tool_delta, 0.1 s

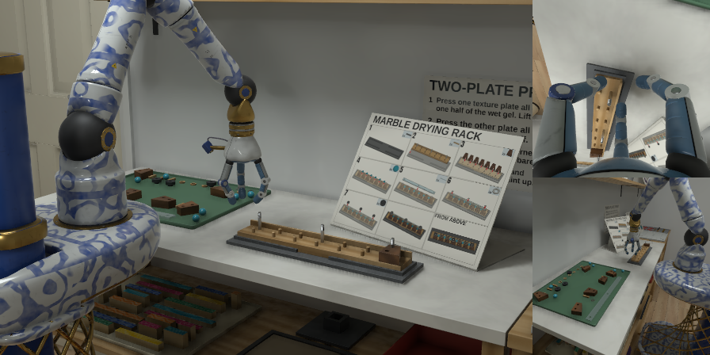R -58 500 1700, 1 100 -2, 78 0 62, 48, tips 0 -32 146, 28 16 147, -28 16 146. Base. Camera 597, 0 26 97, 100 1 0

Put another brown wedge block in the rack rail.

R563485499501501509499t500501500i500500499m500500500 B500500500
